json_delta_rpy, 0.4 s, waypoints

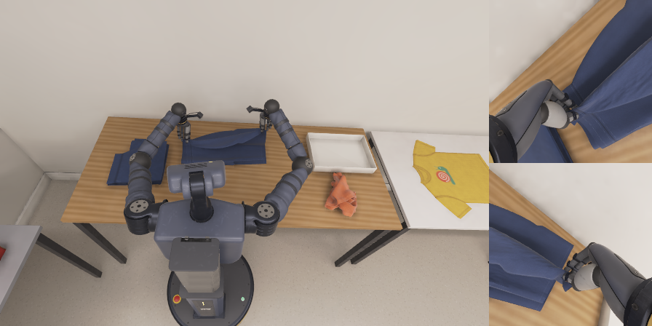R 645 -263 165, -21 -1 -98, 98 1 -21, 0, tips 17 40 124, 21 54 125, 5 49 125, -12 47 121, -28 49 110. L 626 153 75, -47 0 -89, -89 0 47, 1, tips 16 -35 125, 22 -52 126, 3 -50 125, -13 -47 122, -27 -49 109. Base. Camera -324 -88 1152, 60 -6 -80, -1 -100 7

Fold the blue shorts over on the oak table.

{"right": {"position": {"x": 33.6, "y": 0.1, "z": -34.9}, "rotation": {"roll": -0.1, "pitch": 1.1, "yaw": -0.5}, "thumb": {"thumb_x": 3.3, "thumb_y": 36.5, "thumb_z": -20.3}, "index": {"index_x": -1.6, "index_y": -20.4, "index_z": -9.5}, "middle": {"middle_x": 0.2, "middle_y": -10.6, "middle_z": -5.8}, "ring": {"ring_x": 0.1, "ring_y": 0.3, "ring_z": 0.9}, "little": {"little_x": 0.4, "little_y": 0.3, "little_z": -0.1}}, "left": {"position": {"x": 7.4, "y": 0.6, "z": -12.3}, "rotation": {"roll": 0.1, "pitch": 1.4, "yaw": 0.0}, "grip": 0.00, "thumb": {"thumb_x": 4.6, "thumb_y": -41.9, "thumb_z": -22.5}, "index": {"index_x": -3.9, "index_y": 24.4, "index_z": -12.2}, "middle": {"middle_x": 2.6, "middle_y": 10.0, "middle_z": -5.3}, "ring": {"ring_x": 0.1, "ring_y": 0.3, "ring_z": -0.1}, "little": {"little_x": -0.8, "little_y": -0.8, "little_z": -0.1}}, "base": {"forward": 0.1, "left": 0.0, "turn_left": 0.0}}
